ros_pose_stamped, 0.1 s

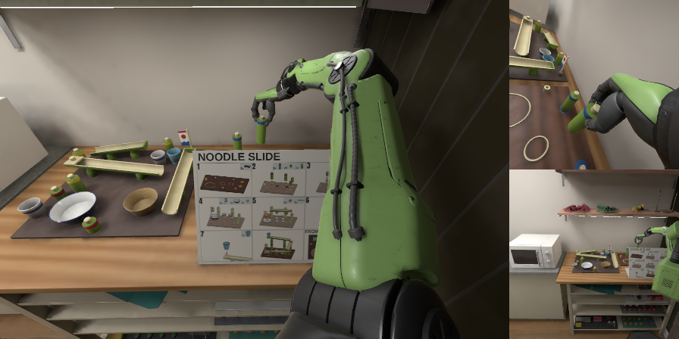R 559 -628 201, 15 1 -99, 99 -2 15, 28, tips 15 24 124, 24 67 125, 6 67 125, -10 43 56. Base. Head -49 39. Camera 106 -65 555, 51 -58 -63, -75 -66 0
pose: {position: {x: 0.5595, y: -0.6281, z: 0.2010}, orientation: {x: 0.713, y: 0.697, z: 0.057, w: 0.048}}
gripper: {position: 0.0281}
thumb: {thumb_x: 0.0153, thumb_y: 0.0240, thumb_z: 0.1243}
index: {index_x: 0.0237, index_y: 0.0673, index_z: 0.1252}
middle: {middle_x: 0.0063, middle_y: 0.0670, middle_z: 0.1253}
ring: {ring_x: -0.0098, ring_y: 0.0426, ring_z: 0.0560}
base: {forward: 0.0000, left: 0.0000, turn_left: 0.000}
head: {pan: -0.855, tilt: 0.684}

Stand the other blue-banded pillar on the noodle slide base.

pose: {position: {x: 0.5362, y: -0.6736, z: 0.1970}, orientation: {x: 0.750, y: 0.657, z: 0.054, w: 0.055}}
gripper: {position: 0.0133}
thumb: {thumb_x: 0.0171, thumb_y: 0.0443, thumb_z: 0.1186}
index: {index_x: 0.0221, index_y: 0.0567, index_z: 0.1224}
middle: {middle_x: 0.0061, middle_y: 0.0575, middle_z: 0.1217}
ring: {ring_x: -0.0098, ring_y: 0.0423, ring_z: 0.0564}
